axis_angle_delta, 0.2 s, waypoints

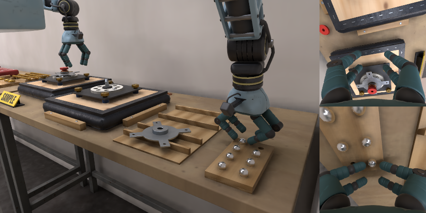R 324 -533 14, 14 -2 -99, 17 99 0, 24, tips 19 -20 109, 19 20 109, -19 19 109, -19 -19 109. L 402 224 150, 0 0 -100, -98 21 0, 49, tips 18 33 131, 19 -33 131, -19 -33 131, -19 33 131. Base. Camera -182 -669 255, 76 58 -30, 60 -80 -3

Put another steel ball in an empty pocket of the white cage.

right position: 0.0 0.0 -0.7; rotation: -0.97 0.08 -0.24 0.1; gripper: 2.4; thumb: 0.0 0.0 0.0; index: 0.0 0.0 0.0; middle: 0.0 0.0 0.0; ring: 0.0 0.0 0.0
left position: 0.0 0.0 0.0; gripper: 4.9; thumb: 0.0 0.0 0.0; index: 0.0 0.0 0.0; middle: 0.0 0.0 0.1; ring: 0.0 0.0 0.0
base: 0.0 0.0 0.0
